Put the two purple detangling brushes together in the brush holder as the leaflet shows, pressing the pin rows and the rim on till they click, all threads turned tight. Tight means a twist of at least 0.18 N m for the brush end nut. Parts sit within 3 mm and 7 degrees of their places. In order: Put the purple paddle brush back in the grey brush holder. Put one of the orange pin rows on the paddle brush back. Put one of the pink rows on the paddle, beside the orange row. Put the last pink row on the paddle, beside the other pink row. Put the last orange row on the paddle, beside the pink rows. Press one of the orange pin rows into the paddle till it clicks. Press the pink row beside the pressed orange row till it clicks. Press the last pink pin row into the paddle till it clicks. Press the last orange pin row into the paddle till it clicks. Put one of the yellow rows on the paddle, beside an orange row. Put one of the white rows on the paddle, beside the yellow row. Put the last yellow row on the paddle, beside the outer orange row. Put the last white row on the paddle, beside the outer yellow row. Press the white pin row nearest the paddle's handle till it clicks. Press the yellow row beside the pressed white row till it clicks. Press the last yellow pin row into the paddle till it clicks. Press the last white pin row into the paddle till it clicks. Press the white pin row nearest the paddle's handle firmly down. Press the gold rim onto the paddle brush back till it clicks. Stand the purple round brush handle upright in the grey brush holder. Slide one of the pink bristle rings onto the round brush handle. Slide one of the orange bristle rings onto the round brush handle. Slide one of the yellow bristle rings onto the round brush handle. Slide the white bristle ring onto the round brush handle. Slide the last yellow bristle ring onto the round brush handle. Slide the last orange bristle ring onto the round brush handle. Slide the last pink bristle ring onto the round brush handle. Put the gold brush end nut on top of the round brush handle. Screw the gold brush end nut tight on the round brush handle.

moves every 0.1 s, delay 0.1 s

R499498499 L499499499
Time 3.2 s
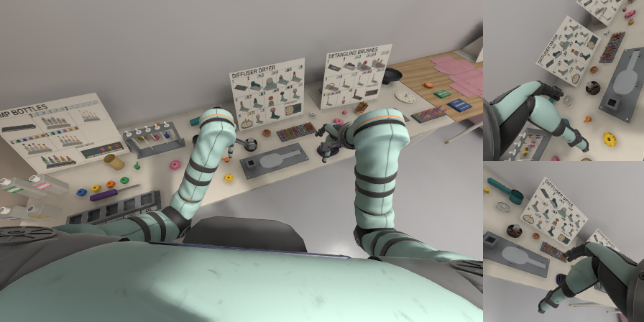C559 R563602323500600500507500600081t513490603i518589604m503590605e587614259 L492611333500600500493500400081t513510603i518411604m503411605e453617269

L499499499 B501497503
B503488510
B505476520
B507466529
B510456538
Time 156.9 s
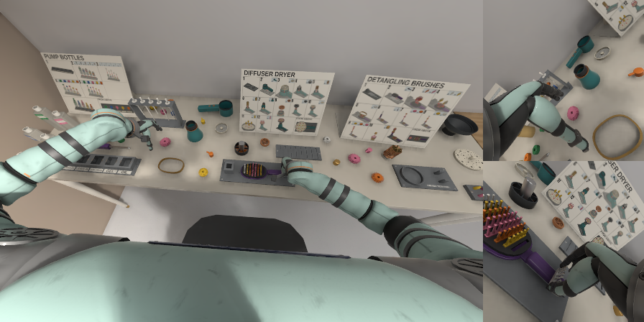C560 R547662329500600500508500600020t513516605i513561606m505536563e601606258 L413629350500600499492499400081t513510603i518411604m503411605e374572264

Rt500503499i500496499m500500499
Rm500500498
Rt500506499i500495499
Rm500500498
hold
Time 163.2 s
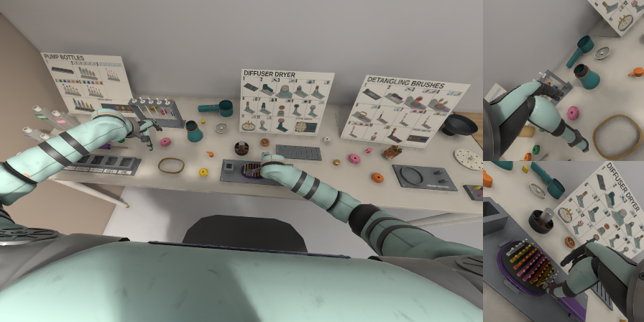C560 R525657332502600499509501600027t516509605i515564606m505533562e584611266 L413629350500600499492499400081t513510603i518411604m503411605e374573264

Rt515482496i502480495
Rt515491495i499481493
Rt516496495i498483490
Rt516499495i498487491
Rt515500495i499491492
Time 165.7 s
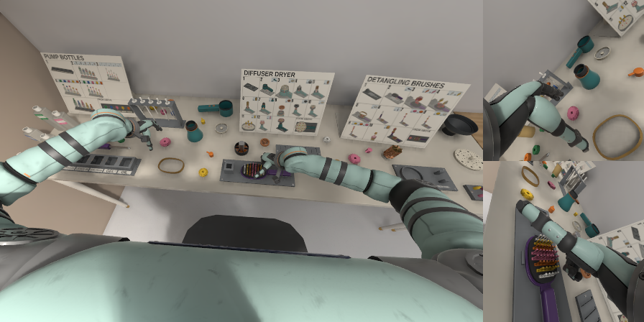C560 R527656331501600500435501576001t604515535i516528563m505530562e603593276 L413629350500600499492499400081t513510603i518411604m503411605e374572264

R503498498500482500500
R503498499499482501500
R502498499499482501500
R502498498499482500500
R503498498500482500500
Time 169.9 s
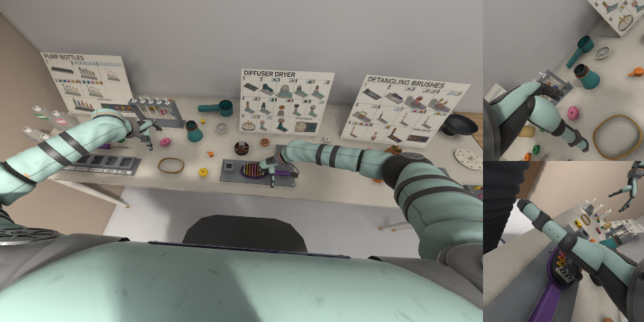C560 R526666329500600500400500508000t604516535i516528563m505529561e597584289 L413629350500600499492499400081t513510603i518411604m503411605e374572264

R502510498m500501504
Rm500502506
R503505498m500503508
R503499498m499504509
R502495498m499505509
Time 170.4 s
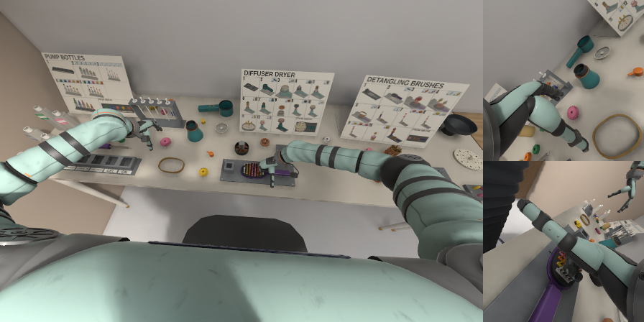C560 R527666330499600501400499509000t604516535i516528563m505529562e597585289 L413629350500600499492499400081t513510603i518411604m503411605e374573265

R500492498m499504506
Rm500501500
Rm501498494
R501498499m501497494
Rm501497495
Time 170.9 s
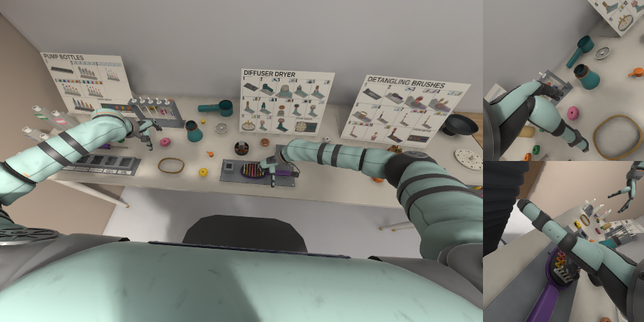C560 R527664329500600500400500508002t604516535i516528563m504532567e598583289 L413629350500600499492499400081t513510603i518411604m503411605e374572264

R499498500
R485498500m500499499e489499508
R472499501e479500513
R466499502
R467499502
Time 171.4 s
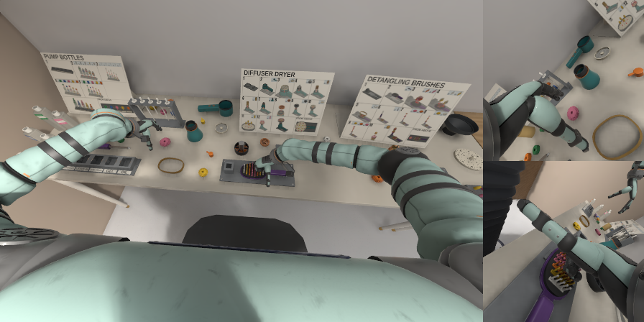C560 R520664330500600500400500508000t604516535i516528563m505529562e593583292 L413629350500600499492499400081t513510603i518411604m503411605e373572264

R480501501
R495504499
R501505499
R502506499
R502508498
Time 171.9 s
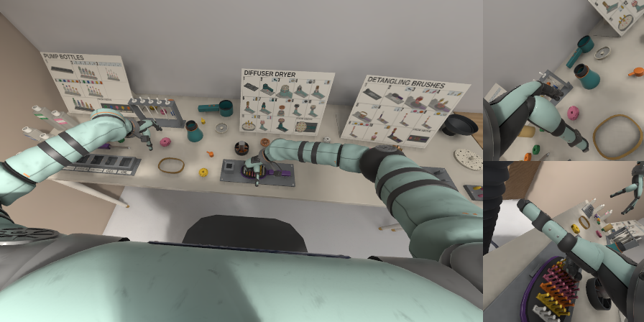C560 R511666331500600500400500508000t604516535i516528563m505529562e586585295 L413629350500600499492499400081t513510603i518411604m503411605e374572264

R501511498m500501501
Rm499502503
R503509498m499503506
R504504498m499505508
R504499498m500505510
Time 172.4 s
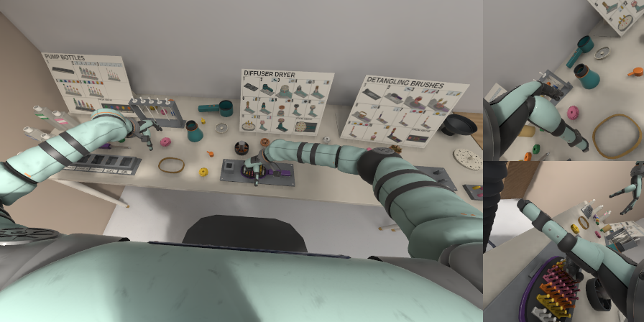C560 R511666332499600501400499509000t604516535i516528563m504529560e585586295 L413629350500600499492499400081t513510603i518411604m503411605e374573265

R502495498m500505509
R499492499m501502507
R494494501m502498501
R490497502m501496494
R493500501m500497493
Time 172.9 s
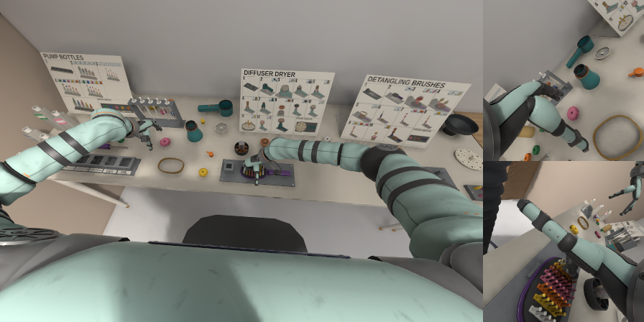C560 R510664331500600500400500508002t604516535i516528563m505533570e585584295 L413629350500600499492499400081t513510603i518411604m503411605e374572264

R499504500
R502506500m499499497
R501506499
R501508498
R501511498
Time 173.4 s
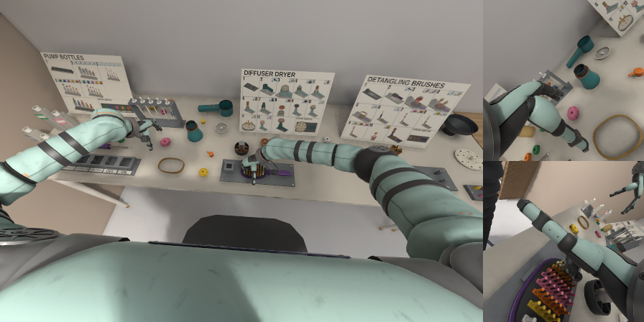C560 R508666332500600500400500508000t604516535i516528563m505529561e582586295 L413629350500600499492499400081t513510603i518411604m503411605e374572264

Rm500502503
R503509498m500503506
R504504498m500505509
R504499498m501505510
R502495498m501505510e501492505
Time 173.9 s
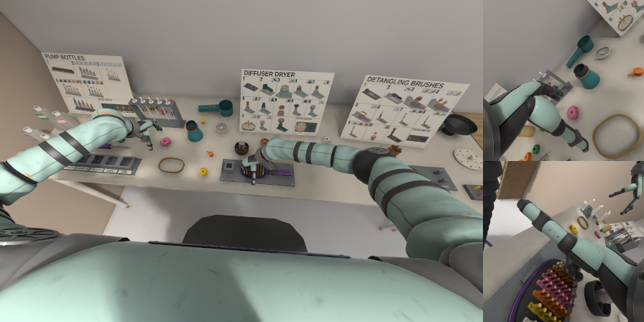C560 R508666333499600501400499509000t604516535i516528563m505529562e583587295 L413629350500600499492499400081t513510603i518411604m503411605e374573265

R500492499m500503507
Rm499499501
Rm499496494
R501498498m500496493
Rm500498494
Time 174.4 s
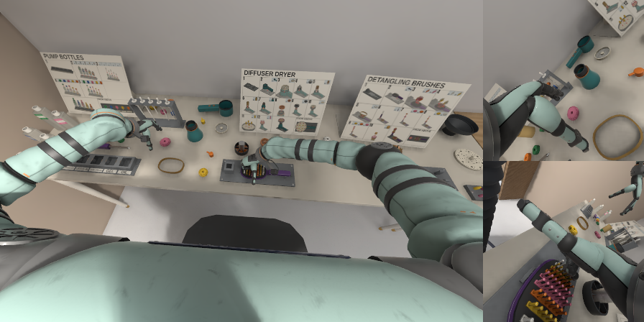C560 R508664332500600500400500508001t604516535i516528563m505531568e583584296 L413629350500600499492499400081t513510603i518411604m503411605e374572264

hold
hold
R503494499
R506489499
R510483500
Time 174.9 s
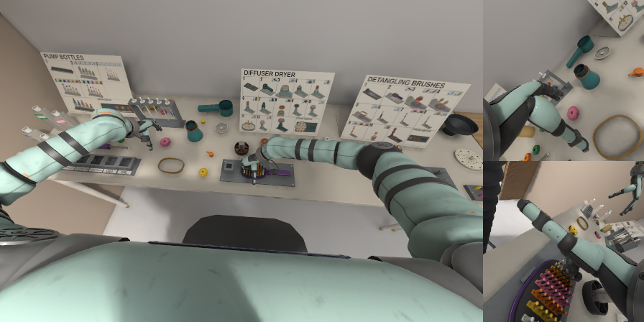C560 R509663332500600500400500508000t604516535i516528563m505529562e584583296 L413629350500600499492499400081t513510603i518411604m503411605e374572264

R513478500
R514476500
R514477500500501501500
R510482500
R507488499499500500500
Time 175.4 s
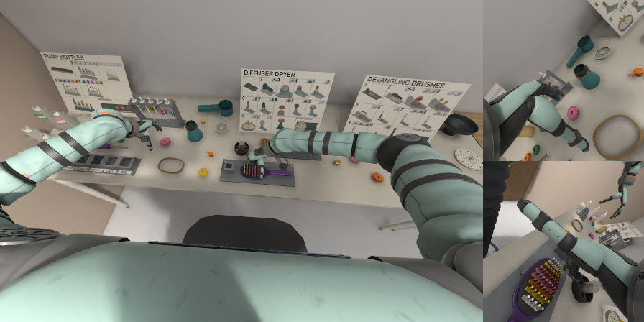C560 R515653332500600501400500509000t604516535i516528563m505529562e593576296 L413629350500600499492499400081t513510603i518411604m503411605e374572264

R504493499
hold
hold
hold
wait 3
R505503497
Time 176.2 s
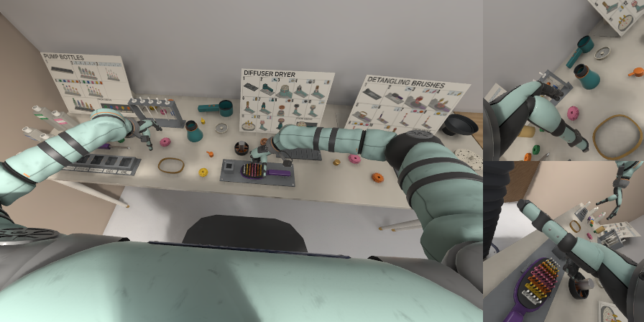C560 R517650332500600500400500509000t604516535i516528563m505529562e594574296 L413629350500600499492499400081t513510603i518411604m503411605e374572264

R510507496
R515510494
R518513493
R520516492
R520516492
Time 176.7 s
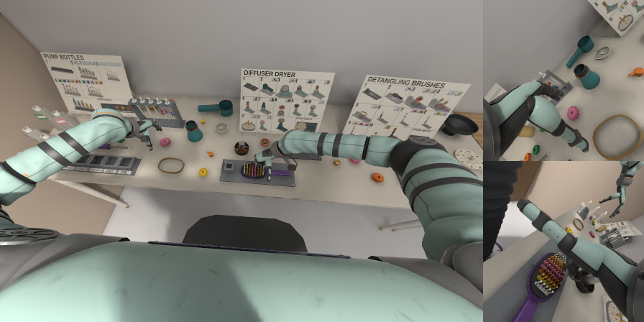C560 R522655330500600500400500509000t604516535i516528563m505529562e598577293 L413629350500600499492499400081t513510603i518411604m503411605e374572264

R515515493
R511513495
R506510497
R502507499
R501506499
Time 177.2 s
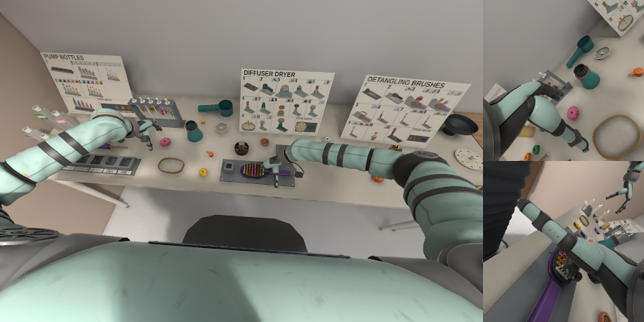C560 R529663328500600500400500509000t604516535i516528563m505529562e601582288 L413629350500600499492499400081t513510603i518411604m503411605e374572264

R500506499
R500506499501500500500e496502501
R501506499
R501509499
R502512499m500500502
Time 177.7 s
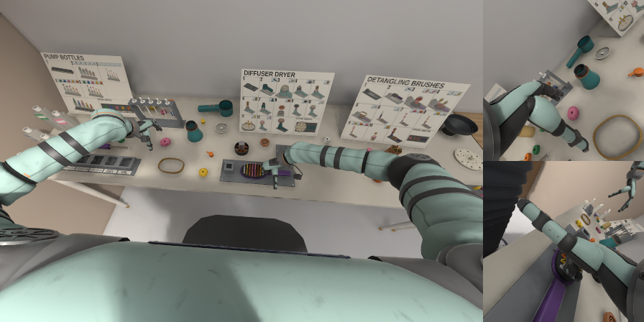C560 R529666328499600501400499509000t604516535i516528563m505529561e599584288 L413629350500600499492499400081t513510603i518411604m503411605e374572264

R503513498m500501504
R504512498m500503507
R504506498m500504509
R503500498m500505510
R502495499m500506509
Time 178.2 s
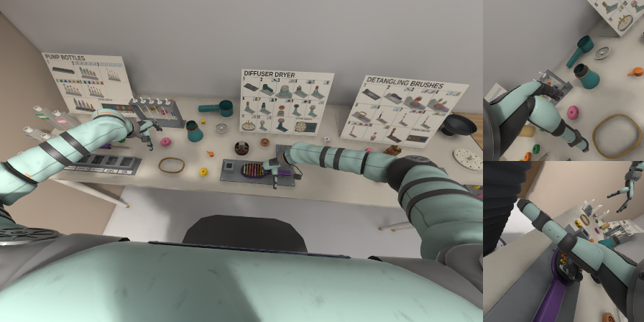C560 R530666329498600502400498509000t604516535i516528563m505529562e599584288 L413629350500600499492499400081t513510603i518411604m503411605e374573265

R500492499m500504506
R499493498m501500498
Rm500496494
Rm500496493
hold
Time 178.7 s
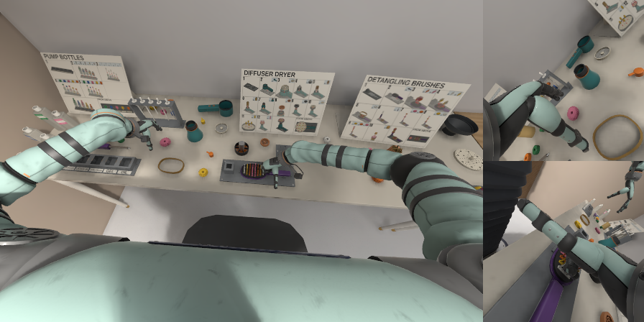C560 R530664328500600501400500509002t604516535i516528563m505532567e600582288 L413629350500600499492499400081t513510603i518411604m503411605e374572264

R501498500
R498496501
R495493501m500500499
R491488502
R487483503
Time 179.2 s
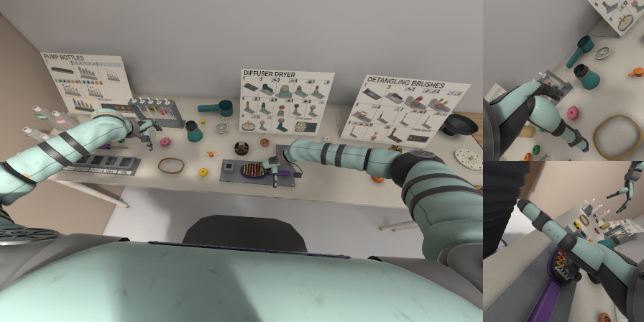C560 R528663328500600500400500509000t604516535i516528563m505530563e600581289 L413629350500600499492499400081t513510603i518411604m503411605e374572264

R485481504
R484481505
R485482505
R486482504499499500500
R490486503
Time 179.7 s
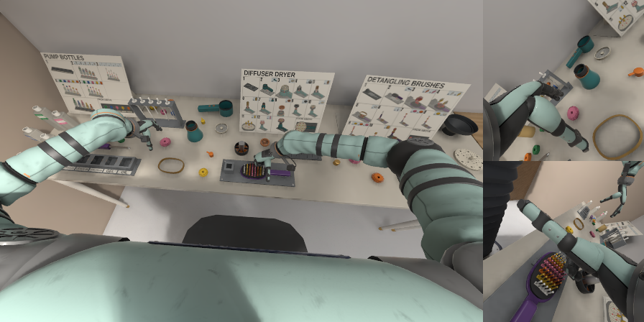C560 R520654331500600500400500509001t604516535i516528563m505530562e596576294 L413629350500600499492499400081t513510603i518411604m503411605e374572264

R494491502500500500500
R497494500
hold
R501499499
hold
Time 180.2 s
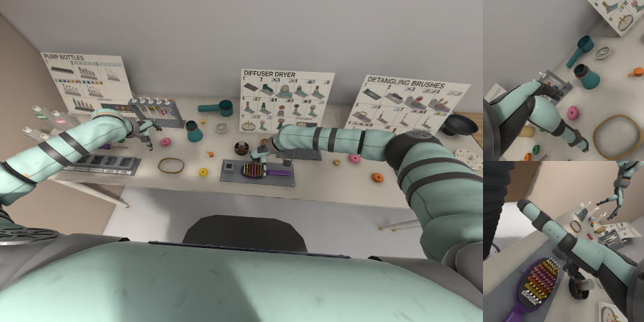C560 R517650332500600500400500509001t604516535i516528563m505530562e594574296 L413629350500600499492499400081t513510603i518411604m503411605e374572264

hold
hold
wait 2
R505502498
R510506497
R516511496e507504494
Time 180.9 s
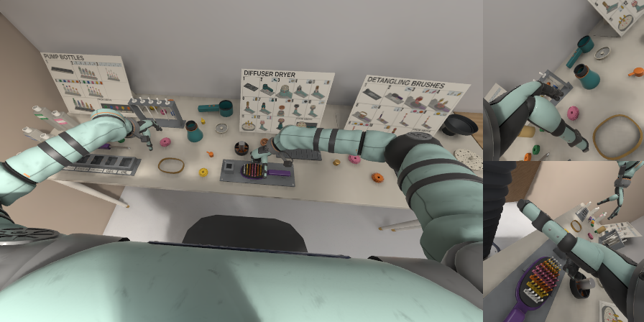C560 R518651332500600500400500509001t604516535i516528563m505530562e595574296 L413629350500600499492499400081t513510603i518411604m503411605e374572264

R520514495
R521515494
R520515495
R516515496
R511514497
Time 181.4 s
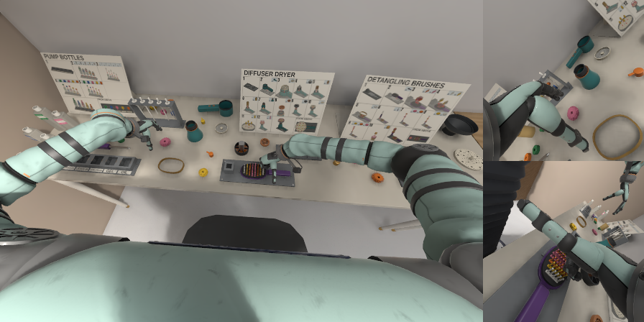C560 R528659330500600500400500509001t604516535i516528563m505530562e599578291 L413629350500600499492499400081t513510603i518411604m503411605e374572264

R506510498
R502507499
R500506499
R500505499
R501506499
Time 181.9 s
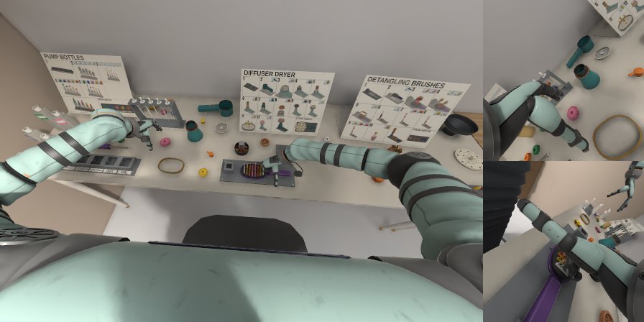C560 R530665330500600500400500509001t604516535i516528563m505530562e599583289 L413629350500600499492499400081t513510603i518411604m503411605e374572264

R501507499
R501510499
R501514498m500500502
R503515498m500501504
R504513498499500499500m500502508
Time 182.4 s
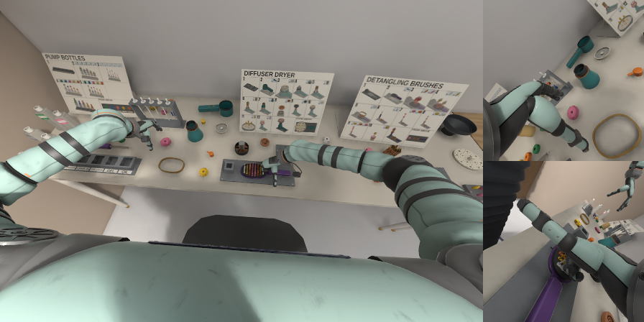C560 R529667332499600501400498509000t604516535i516528563m505528559e598585289 L413629350500600499492499400081t513510603i518411604m503411605e374573265

R504507498m499504511
R504499498m499505511
R502495498m499506509
R499492498m500505503
R499492498m501501496
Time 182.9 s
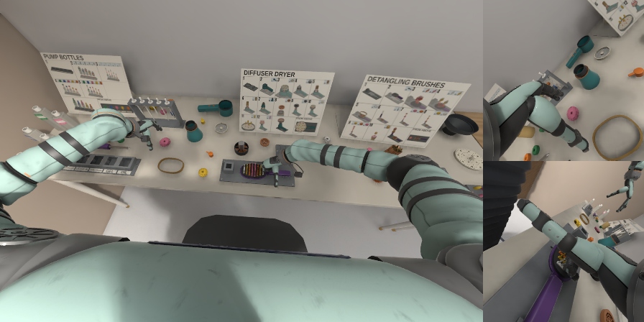C560 R530665330499600500400499509002t604516535i516528563m504533570e599584287 L413629350500600499492499400081t513510603i518411604m503411605e373573264

Rm501497493
Rm500496494
hold
hold
R498496500m500499499
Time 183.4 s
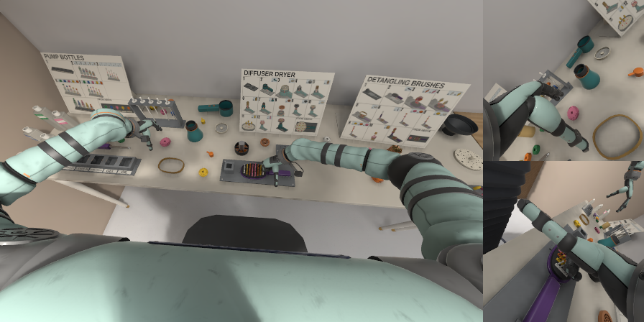C560 R530664330500600500400500509001t604516535i516528563m504530563e599583288 L413629350500600499492499400081t513510603i518411604m503411605e374572264

R495492501
R490488501
R487485501e494488511
R485482502e493486513
R484481503e493489511
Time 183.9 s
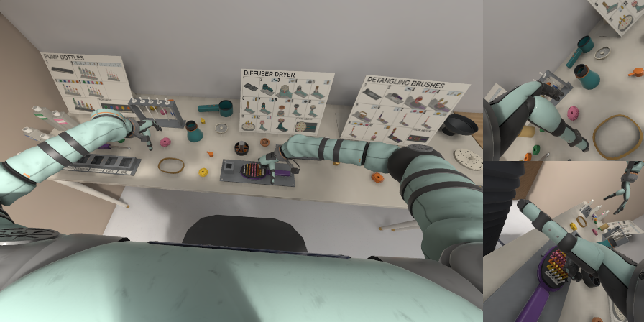C560 R525659331500600500400500509000t604516535i516528563m504529562e598579291 L413629350500600499492499400081t513510603i518411604m503411605e374572264

R484481503e492491510
R485482501
R489487501
R494491500500501500500
R498495499
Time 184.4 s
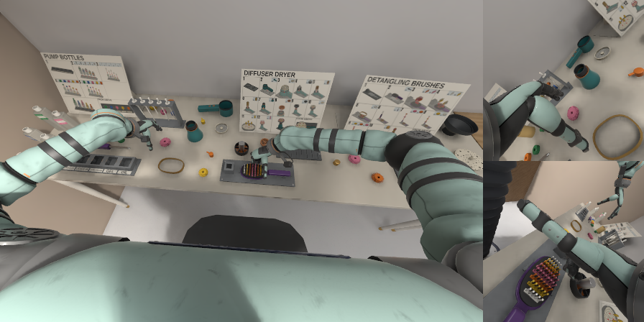C560 R517651332500600500400500509000t604516535i516528563m504529562e595574296 L413629350500600499492499400081t513510603i518411604m503411605e374572264

R500497499500500500500
hold
hold
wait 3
R506496500 L501506497
R514493501 L502516494
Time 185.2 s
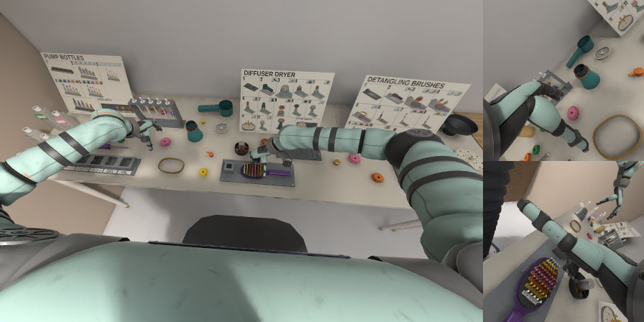C560 R517650332500600500400500509000t604516535i516528563m504529562e594573297 L413629350500600499492499400081t513510603i518411604m503411605e374572264

R526490503 L503528491
R537488505 L503537489
R544487506 L503543487501500500500
R547487507 L504542487
R548487507 L503532489
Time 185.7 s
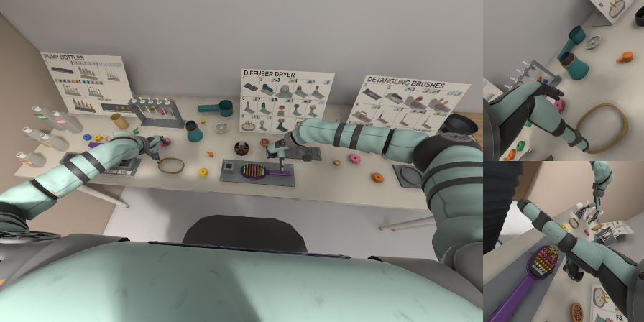C560 R535644336500600500400500509000t604516535i516528563m504529562e605570291 L414649344501600499492499400081t513510603i518411604m503410605e377582260

R549488507 L502520493
R547488507 L501509496
R542489507e512491491
R532492505
R520494503
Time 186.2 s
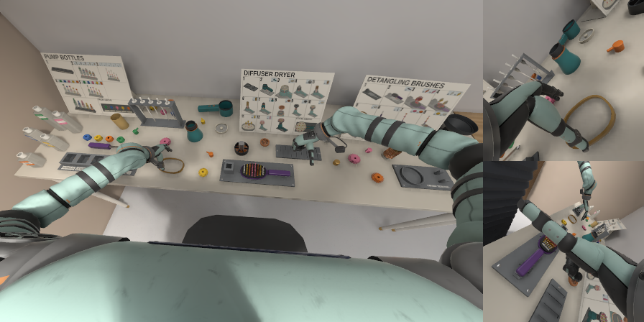C560 R559638340500600500400500509000t604516535i516528563m504529562e615565283 L414657342500600499492499400081t513510603i518411604m503410605e379588257

R510496501
hold
hold
hold
hold
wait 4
